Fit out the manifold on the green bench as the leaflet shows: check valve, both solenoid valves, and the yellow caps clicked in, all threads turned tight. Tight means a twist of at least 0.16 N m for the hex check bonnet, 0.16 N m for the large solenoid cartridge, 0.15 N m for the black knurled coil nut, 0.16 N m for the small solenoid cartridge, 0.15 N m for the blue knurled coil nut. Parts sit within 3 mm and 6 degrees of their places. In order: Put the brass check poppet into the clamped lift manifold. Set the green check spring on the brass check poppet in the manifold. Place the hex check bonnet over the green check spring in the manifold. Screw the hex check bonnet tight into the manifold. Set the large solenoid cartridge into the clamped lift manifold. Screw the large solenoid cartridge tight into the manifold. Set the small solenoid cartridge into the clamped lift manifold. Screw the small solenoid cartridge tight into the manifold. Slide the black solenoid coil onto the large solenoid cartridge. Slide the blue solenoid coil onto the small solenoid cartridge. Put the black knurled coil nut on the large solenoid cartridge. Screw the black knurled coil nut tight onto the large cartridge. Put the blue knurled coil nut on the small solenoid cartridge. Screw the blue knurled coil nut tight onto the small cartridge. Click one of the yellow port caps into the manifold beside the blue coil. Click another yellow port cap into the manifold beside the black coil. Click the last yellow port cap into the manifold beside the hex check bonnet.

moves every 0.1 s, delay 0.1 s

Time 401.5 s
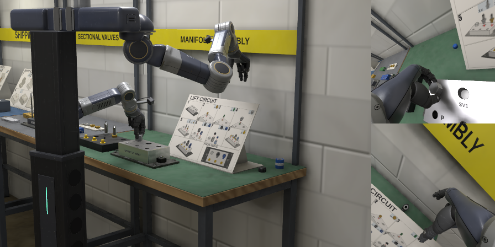C511 R553562804500600500561500579096t515488623i524605624m506606625r490540566l479539560e528551717 L447626822500600499467499406025t515474624i523433625m505433624r490458557l478459551e371601768

L499500499501548499500
L499500499501548499500
L499500499500547499500
L499500499500547499500
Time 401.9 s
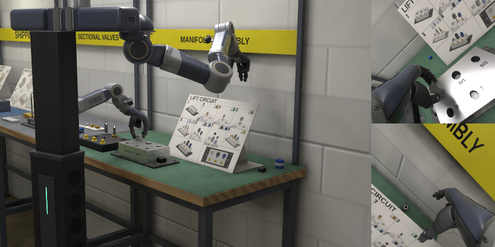C511 R553562804500600500561500579096t515488623i524605624m506606625r490540566l479539560e528551717 L447626822500600499413500451025t515474624i523433625m505433624r490458557l478458551e367601764

L499500499500550500500
L499500499500553500500
L499500498500554499500t500486496r500499499
L499500498500554499500
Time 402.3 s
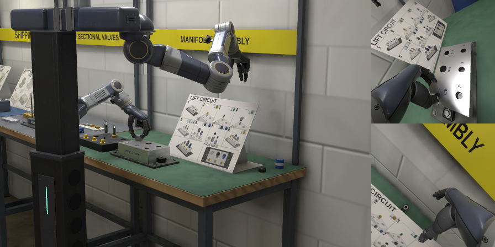C511 R553562804500600500561500579096t515488623i524605624m506606625r490540566l479539560e528551717 L447627823500600500403500524025t515474624i523433625m505433624r490458556l478458551e376600774

L499500498500554500500
L499500498500554500500e529482537
L499499498500547500500
L499499498500537500500e514485526
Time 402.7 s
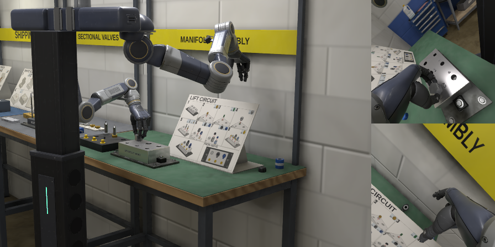C511 R553562804500600500561500579096t515488623i524605624m506606625r490540566l479539560e528551717 L447627823500600500450501586026t514474624i523434625m505434624r490457556l478458551e388594790

L500499498501531499500e501486531
L499499498501529499500e495483536
L499500498500529500500e496479536
L499500498500527500500t500488497i500504499m501503499e500478532
